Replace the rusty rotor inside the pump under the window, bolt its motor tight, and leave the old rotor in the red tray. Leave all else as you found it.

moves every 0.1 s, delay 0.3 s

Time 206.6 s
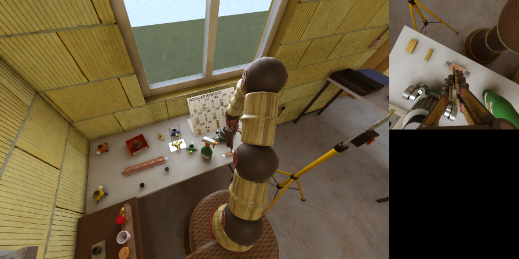C552 R562712381512598485437496423004e548554337

R500455501
R503460513502501502500
R507471526504502504500
R511484537506502505500
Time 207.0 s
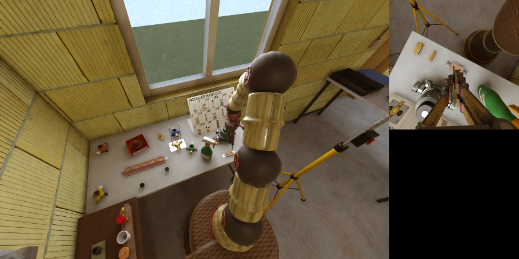C552 R562699382512598485437496423004e547548330

R513494541508502505500
R512500540509502505500
R511501535508503505500
R506505523505502503500
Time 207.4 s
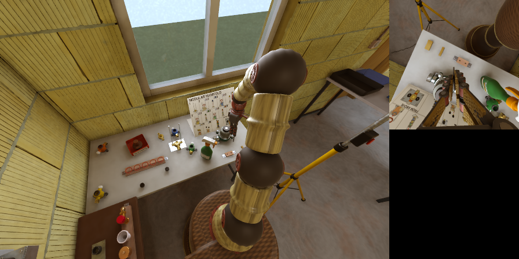C552 R566689396505600492435497424004e550546327

R502509512504501502500
R499509503
R499503500501500500500
hold
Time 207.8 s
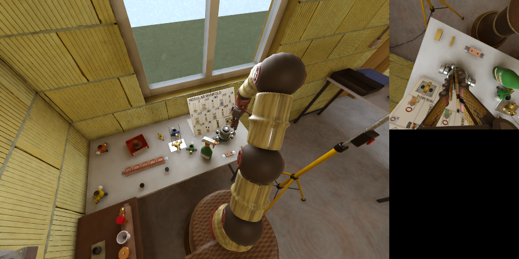C552 R569691406500600498433499426004e553549331

hold
hold
R500501497501496501500
R501503496501493501500
R501503496
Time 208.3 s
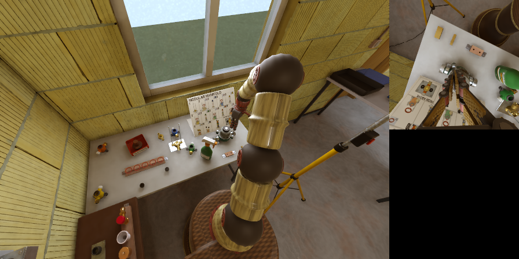C552 R569693407500600500433500426004e553550332

R500501498
R499501499500502500500
R499501500500506500500
R500500500500508500500
